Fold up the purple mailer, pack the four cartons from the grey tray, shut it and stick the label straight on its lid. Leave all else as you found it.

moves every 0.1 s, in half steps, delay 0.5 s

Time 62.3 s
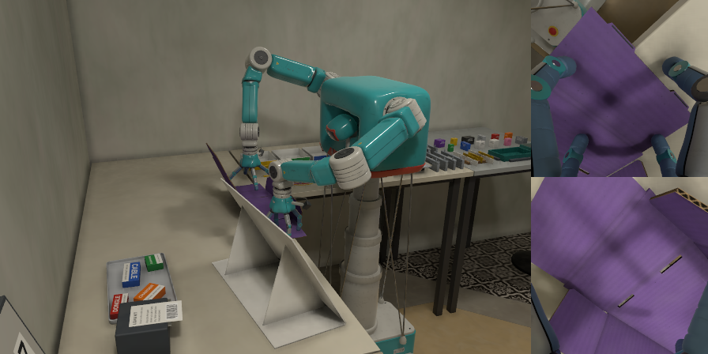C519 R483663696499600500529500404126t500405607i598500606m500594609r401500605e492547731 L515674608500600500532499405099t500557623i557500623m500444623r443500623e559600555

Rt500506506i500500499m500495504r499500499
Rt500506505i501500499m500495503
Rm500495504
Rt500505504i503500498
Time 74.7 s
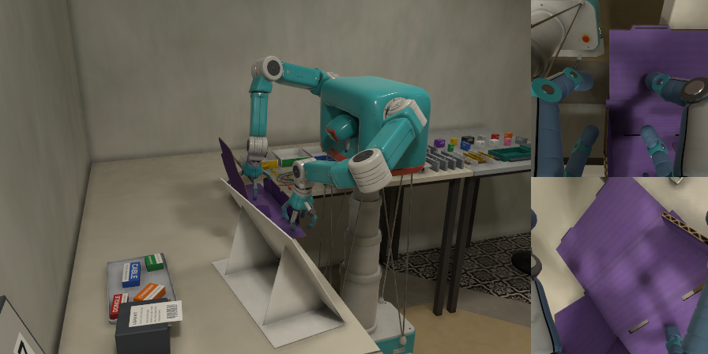C519 R483664696482587545527549417126t500414615i588500613m500579618r404500609e501552702 L526670619492597525455518413065t500539623i539500623m500461623r460500623e568599547

L463496560504510495500
L480496565505514489500r499500500
L496494561506516485500
L507496556506516485500m500498500
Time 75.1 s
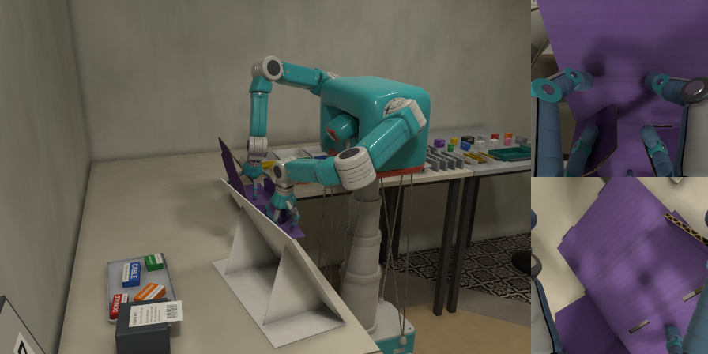C519 R483664696482587545527548417126t500414615i587500614m500580618r405500609e501552703 L511670622495597525453520414065t500539623i539500623m500461623r461500623e558599555

L516496546508516488500
L520496534507514489500
L513498520504508495500m500498500
L504496507m500497500
